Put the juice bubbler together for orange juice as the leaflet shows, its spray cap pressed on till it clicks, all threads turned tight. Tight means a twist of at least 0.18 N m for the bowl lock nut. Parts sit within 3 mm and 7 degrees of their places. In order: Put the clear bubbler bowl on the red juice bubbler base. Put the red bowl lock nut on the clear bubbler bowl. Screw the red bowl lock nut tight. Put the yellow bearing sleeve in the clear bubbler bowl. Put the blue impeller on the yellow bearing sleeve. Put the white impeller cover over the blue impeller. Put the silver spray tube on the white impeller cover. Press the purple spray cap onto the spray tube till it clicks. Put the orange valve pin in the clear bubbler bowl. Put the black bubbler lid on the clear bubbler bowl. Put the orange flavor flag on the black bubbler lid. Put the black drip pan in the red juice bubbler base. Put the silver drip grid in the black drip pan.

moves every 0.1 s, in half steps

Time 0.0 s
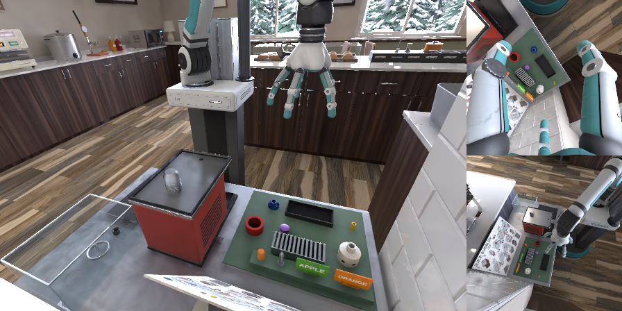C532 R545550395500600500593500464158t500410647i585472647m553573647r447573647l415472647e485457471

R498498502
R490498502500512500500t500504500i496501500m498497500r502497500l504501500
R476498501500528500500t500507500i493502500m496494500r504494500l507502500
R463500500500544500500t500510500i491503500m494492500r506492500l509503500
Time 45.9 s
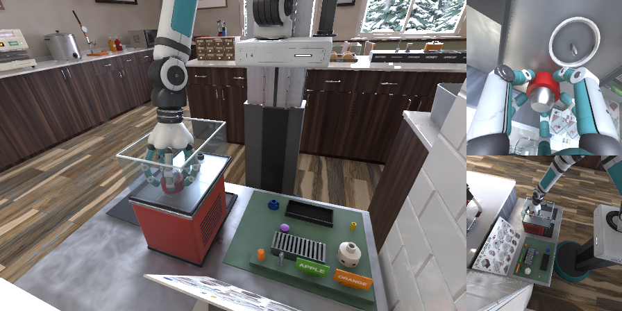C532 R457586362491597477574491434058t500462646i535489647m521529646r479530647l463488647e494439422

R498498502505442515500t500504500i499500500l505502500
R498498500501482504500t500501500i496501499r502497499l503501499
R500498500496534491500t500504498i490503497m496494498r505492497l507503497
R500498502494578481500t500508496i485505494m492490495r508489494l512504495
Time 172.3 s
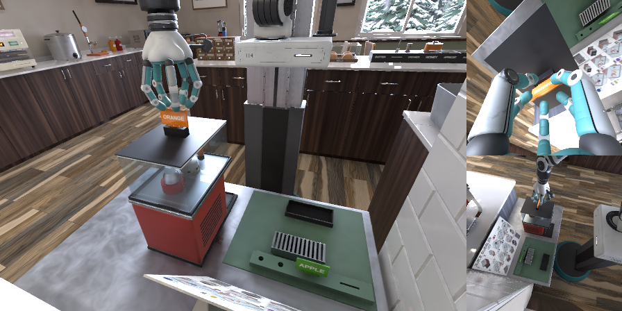C532 R464539378499600492465492407046t500469646i529491646m518525646r482525646l471490647e511412448

R585482512502502500500
R605514513504502499500
R608544515
R600564514502500500500
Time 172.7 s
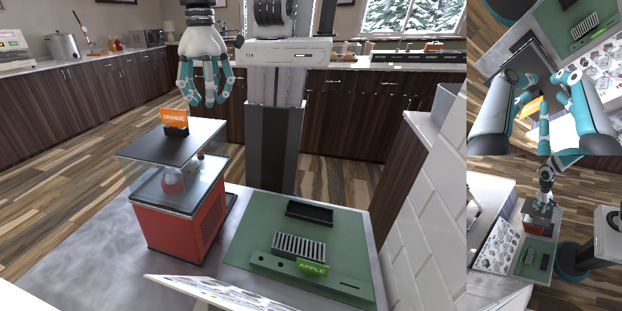C532 R485541380499600494464494407046t500469646i529491646m518525646r482525646l471490647e519409450

R591576514
R589580513502500498500
R587582513502502498500
R583584514
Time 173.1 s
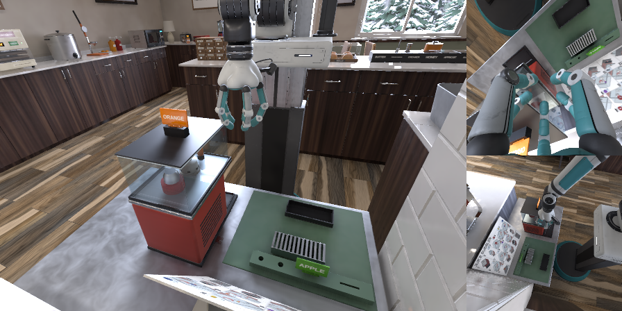C532 R505559382499600496463496407046t500469646i529491646m518525646r482525646l471490647e523413441

R579590513502500500500
R574592512
R572594512
R572594512500502498500
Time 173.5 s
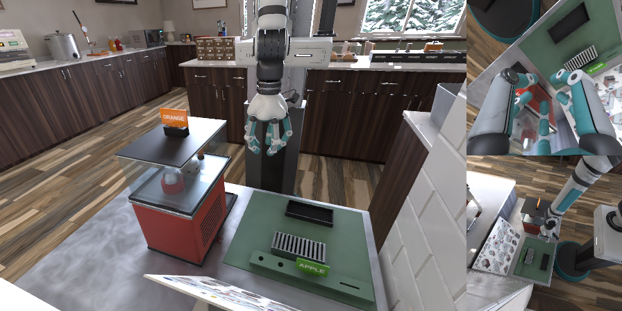C532 R521579384498600497463497407046t500469646i529491646m518525646r482525646l471490647e527422425

R572594512502502498500
R572594512
R574594510
R574592510500500498500
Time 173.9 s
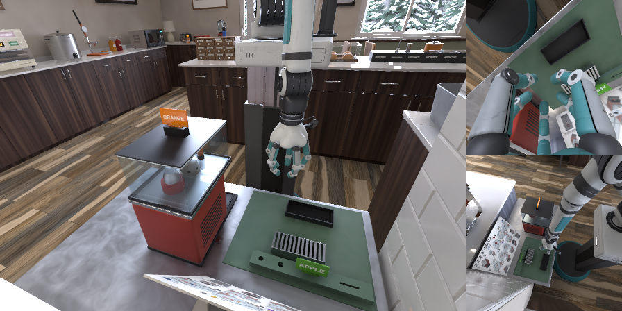C532 R538600386499600498462498408046t500469646i529491646m518525646r482525646l471490647e537438410

R574592512502500498500
R572592512
R569588513
R562576511500502500500
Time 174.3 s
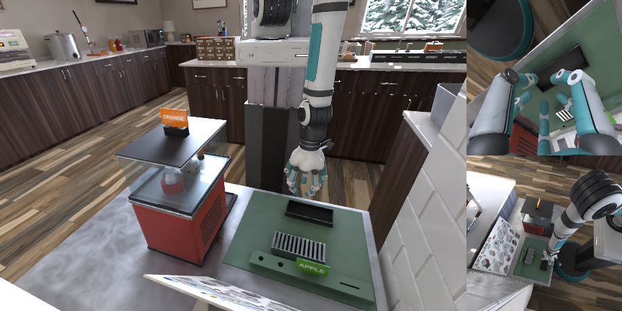C532 R553620388500600500462500408046t500469646i529491646m518525646r482525646l471490647e551456401

R545556508
R528534504500500500500
R513514501
hold
